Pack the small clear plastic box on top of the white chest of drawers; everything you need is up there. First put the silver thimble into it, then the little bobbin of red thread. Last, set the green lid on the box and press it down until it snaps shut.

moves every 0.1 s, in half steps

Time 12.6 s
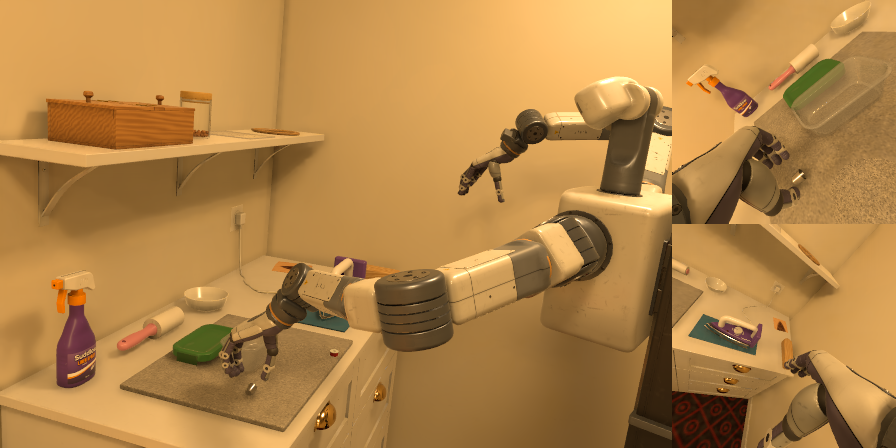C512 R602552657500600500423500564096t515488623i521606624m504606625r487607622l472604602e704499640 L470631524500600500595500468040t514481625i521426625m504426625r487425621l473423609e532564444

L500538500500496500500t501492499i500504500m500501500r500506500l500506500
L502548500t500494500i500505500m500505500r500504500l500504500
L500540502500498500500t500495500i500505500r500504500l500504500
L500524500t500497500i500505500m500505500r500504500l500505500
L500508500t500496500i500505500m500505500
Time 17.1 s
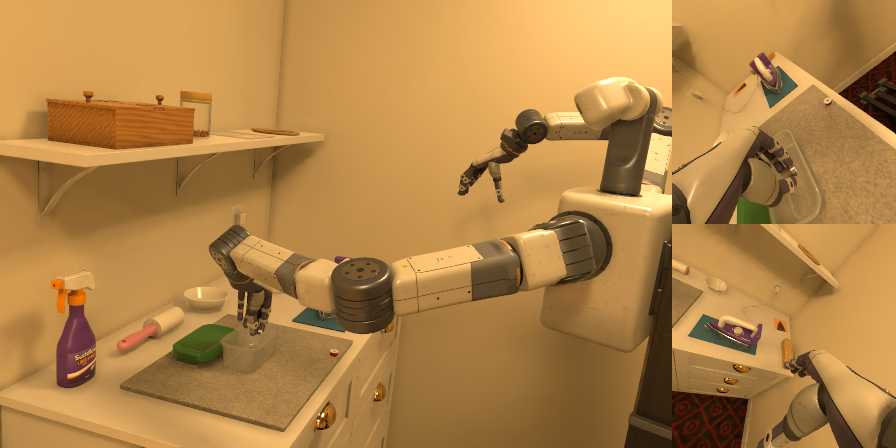C512 R602552657500600500423500564096t515488623i521606624m504606625r487607622l472604602e704499640 L467622556500600500471500404012t516467624i521440626m504440625r487446621l472444610e517573480

L500546498
L500552500
L500556500e505516505
L500554500e504516507
L500546500e504514507
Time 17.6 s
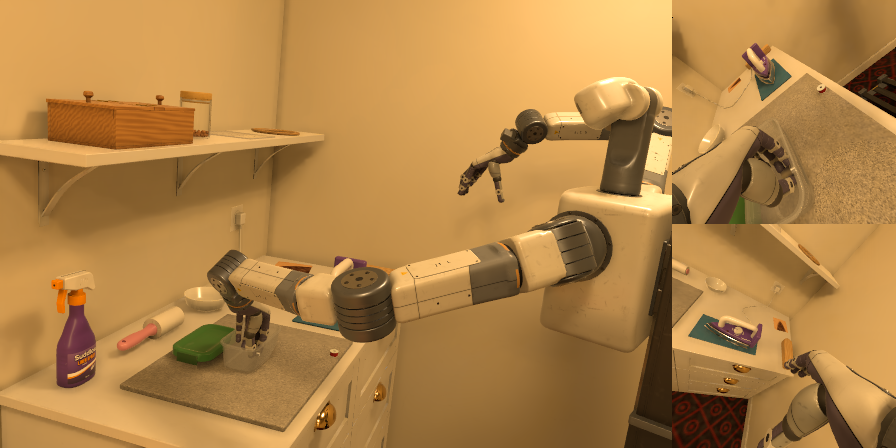C512 R602552657500600500423500564096t515488623i521606624m504606625r487607622l472604602e704499640 L467635555500600500471500404012t516467624i521440626m504440625r487446621l472444610e518577482

L500534500t501491498i499508498m500503499
L500518500t500497499i500503499m500501499
Lt500501500i500499500m500499500r500499500l500499500
Lt500503500i500497500m500496500r500496500l500496500
L500500500t500503500i500496500m500496500r500495500l500495500
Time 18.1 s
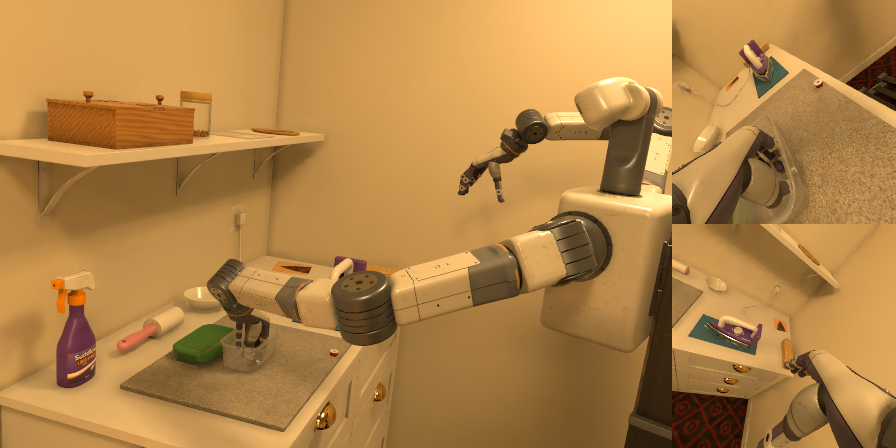C512 R602552657500600500423500564096t515488623i521606624m504606625r487607622l472604602e704499640 L467639555500600500471500404017t515469624i521438626m504438625r487444621l472442610e518579483

hold
hold
hold
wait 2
L500474500t500503500i500497500m500498501r500492500l500492500
L500448500m500497501
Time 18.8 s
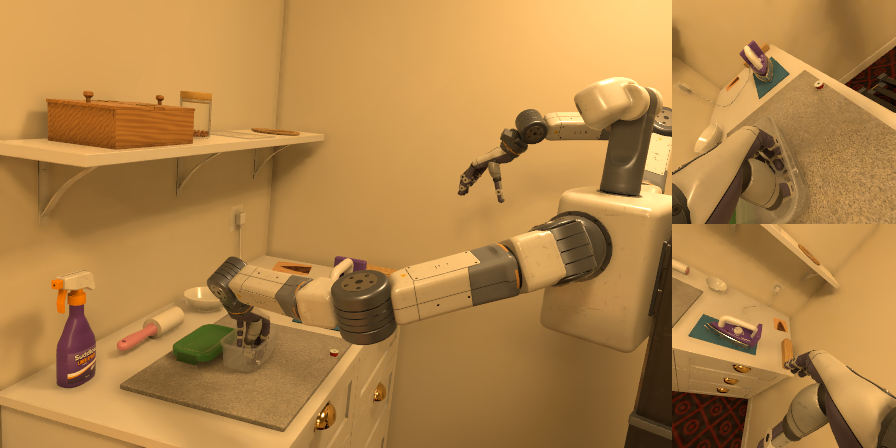C512 R602552657500600500423500564096t515488623i521606624m504606625r487607622l472604602e704499640 L467636556500600500471500404023t515472624i522434626m504435625r487437621l472435610e518579483

L498420500t500502500l500493500
L507414503t500504500i499496499m500495500r500494500l500493500
L537432518t500507500i499493499m500492500r500491500l500491500
L571464533e505488466
L596492546i500496500e507496468
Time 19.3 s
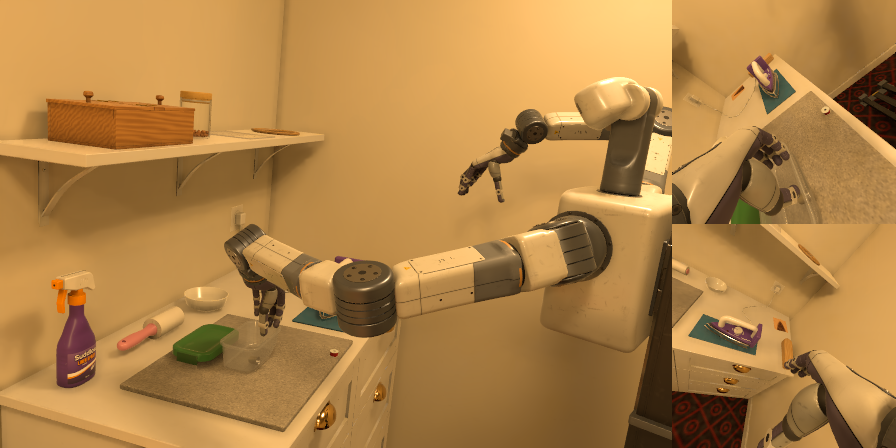C512 R602552657500600500423500564096t515488623i521606624m504606625r487607622l472604602e704499640 L476621560499600499471499404038t515480624i521426625m504426626r487426621l472424610e518573477

L603504549
L605512550
L604512551
L602516551502502500500
L597524548
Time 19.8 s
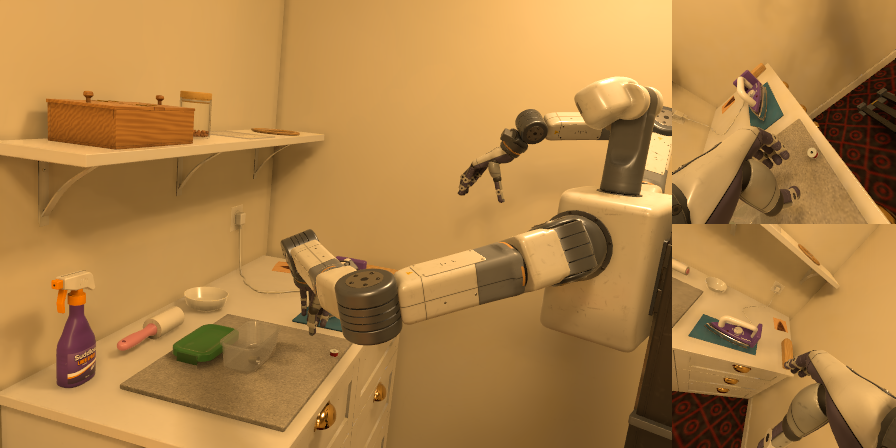C512 R602552657500600500423500564096t515488623i521606624m504606625r487607622l472604602e704499640 L501624573499600500471500404040t515480624i521426625m504426626r487425621l472423610e519575474

L576532538
L551538526e500512510
L525530513
L509516504
hold
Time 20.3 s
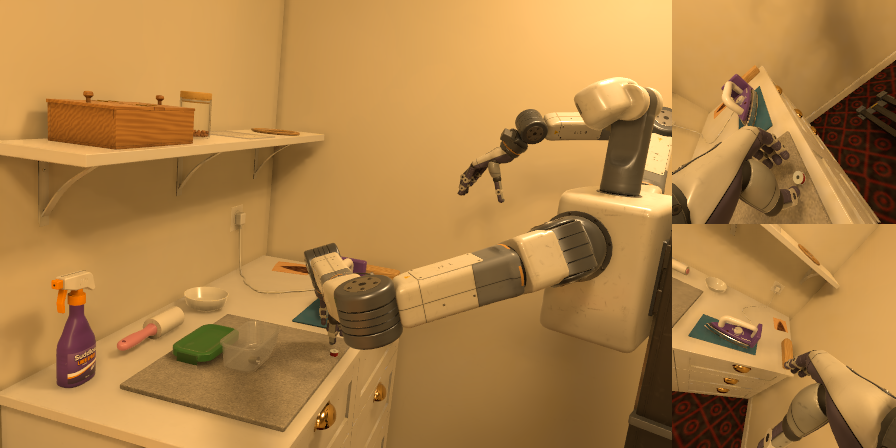C512 R602552657500600500423500564096t515488623i521606624m504606625r487607622l472604602e704499640 L511630577500600500471500404040t515480624i521426625m504426626r487425621l472423610e519578476

hold
hold
L498520500t500498500m500501500r500504500l500504500
L500540498t500494499i500502500m500502499r500507500l500506500
L502552498t500494500i500504500m500505500r500504500l500503500
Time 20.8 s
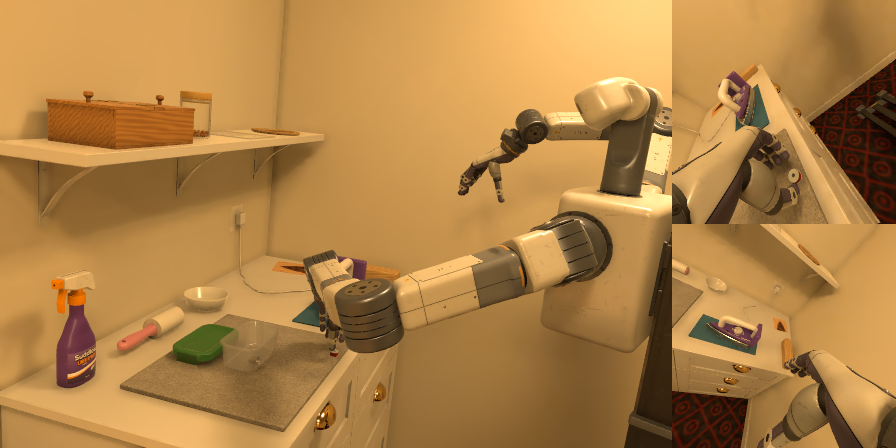C512 R602552657500600500423500564096t515488623i521606624m504606625r487607622l472604602e704499640 L511635577500600500471500404035t515477624i521427625m504427625r487430621l472427610e520580476

L500544498i500505500m500505500r500504500l501505500
L500528500t500497500i500505500m500505500r500504500l501505500
Lt500497500i500505500m500505500
Lt500496500i500505500m500505500r500504500l500505499
Li500505500m500505500r500504500l500505500
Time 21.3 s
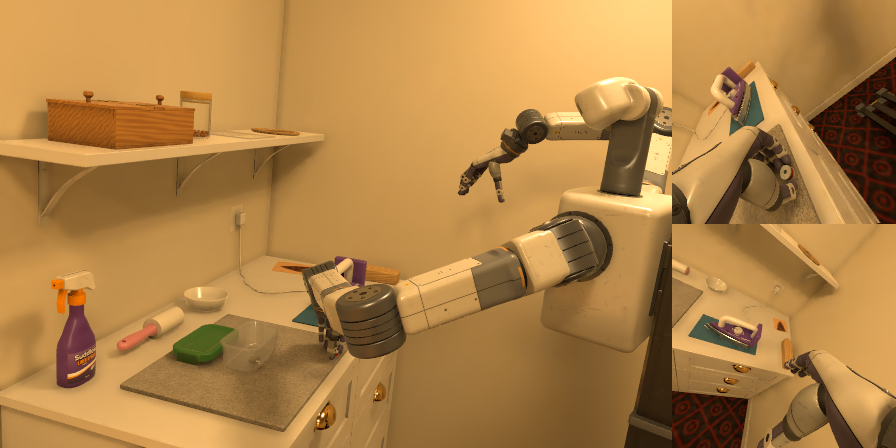C512 R602552657500600500423500564096t515488623i521606624m504606625r487607622l472604602e704499640 L511640577500600500471500404023t515472624i521434625m504435625r487435621l473434609e521582476

Lt500496500i500505500m500505500r500504500l500505500
Lt500495500i500505500m500505500r500504500l500505500
Li500505500m500505500r500504500l500506500
Lt500495500i500505500m500505500r500504500l500505500
Lt500498500i500502500m500501500r500505500l500504500
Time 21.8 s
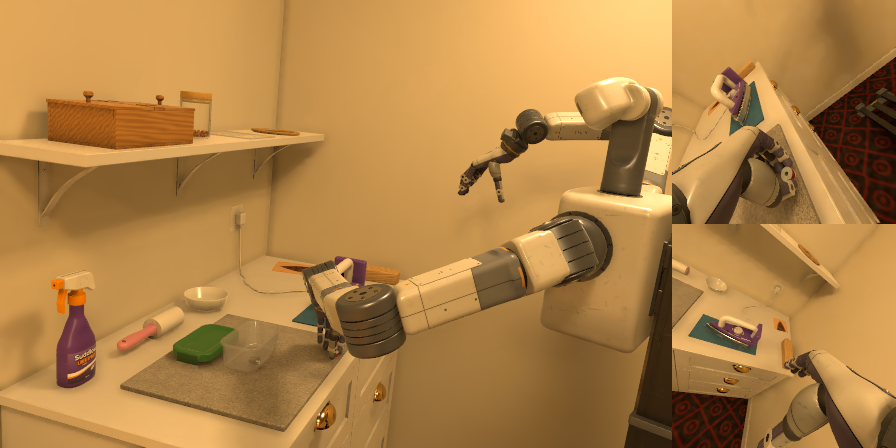C512 R602552657500600500423500564096t515488623i521606624m504606625r487607622l472604602e704499640 L511640577500600500471500404015t515470625i521440626m504441626r487441621l473442609e521582476

Lt500493498i500502499m500501499r500505500
Lt501488496i500504498m500502498
L498488500t501485495i500506497m500503498
L494464499i500507498m500504498
L480438494t501488497i499508498m500506498r500501500l500501500
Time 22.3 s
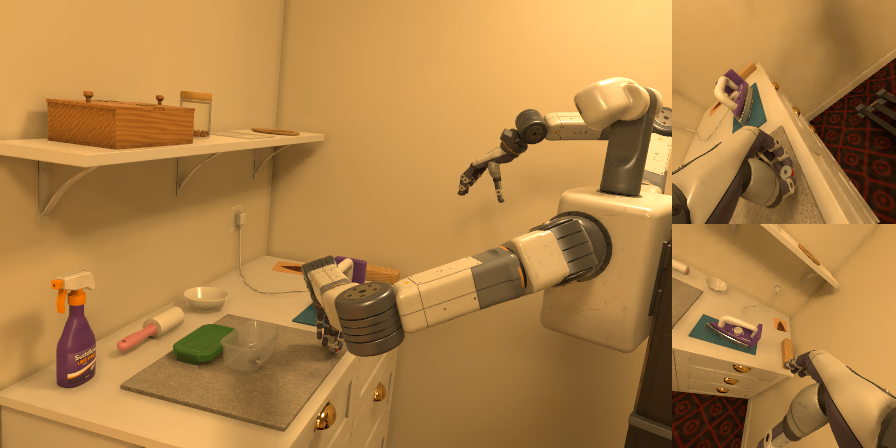C512 R602552657500600500423500564096t515488623i521606624m504606625r487607622l472604602e704499640 L510636577500600500471500404012t515467624i521439626m504440626r487445621l473444609e520581476

L461426488
L436430481i499509497
L417446476
L406464472500498498500
L401478471e490482519
